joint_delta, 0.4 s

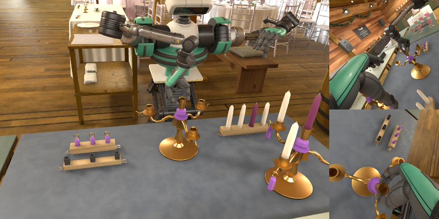R joints 126 34 -109 98 106 -96 160, 496 -118 243, 8 39 -92, -17 -90 -40, 30, tips 14 23 124, 24 67 125, 6 69 125, -10 43 56, -22 42 51. L joints 127 105 -90 124 141 -62 -40, 382 263 392, 25 -44 -87, -43 75 -50, 96, tips 15 12 123, 21 -106 124, 4 -106 125, -13 -107 122, -28 -104 102. Torso joints 208. Base. Camera 1386 -409 716, -85 21 -49, 22 97 4

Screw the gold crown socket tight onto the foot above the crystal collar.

R493535516527421552081510t501496500i500507500m500505500r500497503l501497503 L501499501500500499501500 B500500500
